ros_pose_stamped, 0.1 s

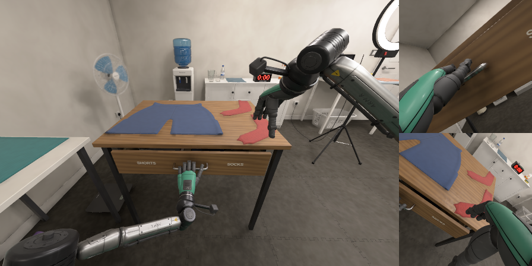R 586 -199 1029, 0 0 -100, 100 0 0, 96, tips 15 -12 123, 21 106 124, 4 106 125, -13 107 122, -28 104 102. L 679 37 707, 82 1 -57, -57 -1 -82, 0, tips 64 -96 80, 23 -84 106, 5 -84 111, -13 -83 108, -31 -67 91. Base. Head 0 17. Camera 198 0 1226, 86 0 -51, 0 -100 0
right_pose: {position: {x: 0.5856, y: -0.1991, z: 1.0294}, orientation: {x: -0.707, y: -0.707, z: 0.000, w: 0.000}}
right_gripper: {position: 0.0960}
right_thumb: {thumb_x: 0.0149, thumb_y: -0.0120, thumb_z: 0.1231}
right_index: {index_x: 0.0211, index_y: 0.1056, index_z: 0.1242}
right_middle: {middle_x: 0.0039, middle_y: 0.1063, middle_z: 0.1253}
right_ring: {ring_x: -0.0125, ring_y: 0.1067, ring_z: 0.1216}
right_little: {little_x: -0.0282, little_y: 0.1043, little_z: 0.1022}
left_pose: {position: {x: 0.6789, y: 0.0370, z: 0.7072}, orientation: {x: -0.632, y: 0.621, z: -0.327, w: 0.330}}
left_gripper: {position: 0.0000}
left_thumb: {thumb_x: 0.0642, thumb_y: -0.0957, thumb_z: 0.0796}
left_index: {index_x: 0.0232, index_y: -0.0839, index_z: 0.1065}
left_middle: {middle_x: 0.0048, middle_y: -0.0842, middle_z: 0.1109}
left_ring: {ring_x: -0.0130, ring_y: -0.0826, ring_z: 0.1079}
left_little: {little_x: -0.0314, little_y: -0.0673, little_z: 0.0915}
base: {forward: 0.0000, left: 0.0000, turn_left: 0.000}
head: {pan: 0.001, tilt: 0.301}

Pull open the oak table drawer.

right_pose: {position: {x: 0.5864, y: -0.1988, z: 1.0292}, orientation: {x: -0.707, y: -0.707, z: 0.000, w: 0.000}}
left_pose: {position: {x: 0.6510, y: 0.0364, z: 0.6966}, orientation: {x: -0.628, y: 0.626, z: -0.337, w: 0.317}}
left_thumb: {thumb_x: 0.0636, thumb_y: -0.0959, thumb_z: 0.0797}
left_index: {index_x: 0.0224, index_y: -0.0720, index_z: 0.1005}
left_middle: {middle_x: 0.0047, middle_y: -0.0841, middle_z: 0.1109}
left_ring: {ring_x: -0.0131, ring_y: -0.0692, ring_z: 0.1009}
left_little: {little_x: -0.0317, little_y: -0.0669, little_z: 0.0941}
head: {pan: -0.001, tilt: 0.300}
